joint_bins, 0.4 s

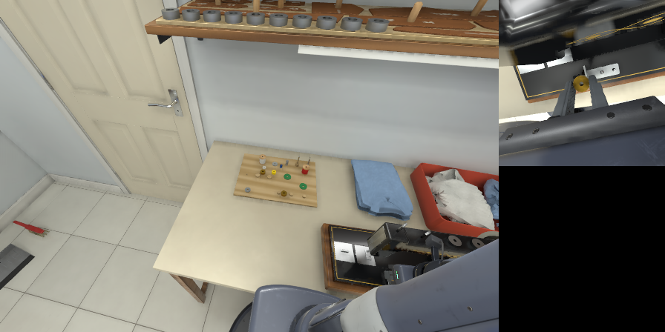R joints 58 21 129 34 27 -93, 252 -201 129, 28 2 -96, 8 -100 0, 25. Torso joints 542. Base. Camera 17 168 766, 65 13 -74, 20 -98 0

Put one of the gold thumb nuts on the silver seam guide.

137 148 113 134 126 120 44 128 128 128 128
